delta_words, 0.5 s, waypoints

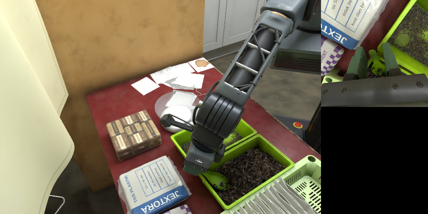R 41 508 339, -24 97 8, 35 0 94, 31. Camera 1281, -6 67 74, 100 8 0

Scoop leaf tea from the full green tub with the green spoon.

R right 0 tipleft 1 close 31
